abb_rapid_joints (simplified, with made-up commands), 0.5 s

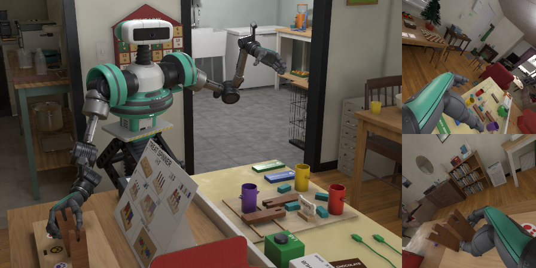R joints 21 33 22 77 -21 -49 129, 532 -705 914, 87 -33 -37, -40 -91 -13, 39, tips 15 19 124, 24 73 126, 6 73 125, -10 43 56, -22 42 51. L joints 33 56 20 124 67 -81 94, 479 306 1235, 55 -75 -37, -77 -62 13, 96, tips 15 12 123, 21 -106 124, 4 -106 125, -13 -107 122, -28 -104 102. Torso joints 238. Base. Camera 1617 -1261 1592, -66 67 -32, 72 70 -1
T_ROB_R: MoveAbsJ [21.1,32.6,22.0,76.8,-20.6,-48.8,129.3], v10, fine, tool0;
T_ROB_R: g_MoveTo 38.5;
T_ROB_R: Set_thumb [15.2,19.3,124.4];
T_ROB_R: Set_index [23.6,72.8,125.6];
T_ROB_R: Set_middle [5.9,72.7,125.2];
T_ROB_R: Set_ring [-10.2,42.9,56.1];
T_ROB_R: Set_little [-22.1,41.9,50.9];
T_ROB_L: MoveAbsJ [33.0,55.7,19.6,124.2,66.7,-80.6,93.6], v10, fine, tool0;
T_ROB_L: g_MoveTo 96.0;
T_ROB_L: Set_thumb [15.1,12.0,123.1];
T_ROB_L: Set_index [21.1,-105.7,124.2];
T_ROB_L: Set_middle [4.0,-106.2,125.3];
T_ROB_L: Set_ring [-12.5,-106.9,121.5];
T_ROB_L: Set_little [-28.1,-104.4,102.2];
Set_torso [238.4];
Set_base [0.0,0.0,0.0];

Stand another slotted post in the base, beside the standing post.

T_ROB_R: MoveAbsJ [20.9,30.4,19.9,75.0,-30.9,-46.3,133.5], v40, fine, tool0;
T_ROB_R: g_MoveTo 23.8;
T_ROB_R: Set_thumb [17.4,43.3,118.3];
T_ROB_R: Set_index [22.4,60.9,122.2];
T_ROB_R: Set_middle [5.6,61.8,122.0];
T_ROB_R: Set_ring [-10.5,42.4,55.8];
T_ROB_R: Set_little [-21.7,41.9,50.9];
T_ROB_L: MoveAbsJ [33.2,55.8,19.4,124.2,66.7,-80.5,93.7], v10, fine, tool0;
Set_base [-0.1,0.0,0.0];
